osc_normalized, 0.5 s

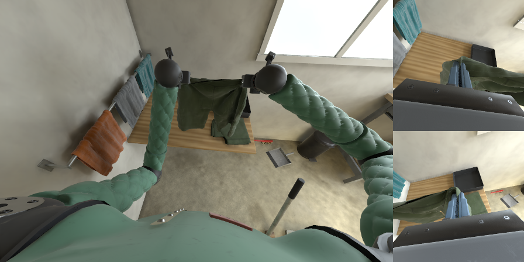R 723 -183 1334, 82 2 -58, 2 -100 -1, 4. L 726 136 1335, 82 -1 -58, -1 -100 1, 4. Base. Head 6 52. Camera 155 5 1684, 60 6 -79, 10 -100 0

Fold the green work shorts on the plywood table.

[-0.051, -0.002, 0.027, 0.002, -0.010, 0.000, 1.00, -0.051, -0.004, 0.028, 0.001, -0.010, 0.000, 0.90, -0.729, -0.086, 0.007, 0.000, 0.000]
